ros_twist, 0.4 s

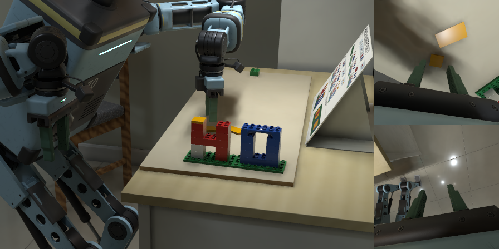R 291 -453 958, 0 0 -100, 7 -100 0, 46. L 390 158 841, 0 0 -100, 53 -85 0, 46. Base. Camera 956 -1356 1436, -36 86 -36, 92 39 0

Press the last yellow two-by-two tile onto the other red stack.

right_twist: {linear: {x: 0.000, y: 0.000, z: 0.000}, angular: {x: 0.00, y: 0.00, z: 0.00}}
right_gripper: {position: 0.046}
left_twist: {linear: {x: -0.001, y: 0.000, z: -0.014}, angular: {x: 0.00, y: 0.00, z: 0.00}}
left_gripper: {position: 0.046}
cmd_vel: {linear: {x: 0.000, y: 0.000}, angular: {z: 0.000}}
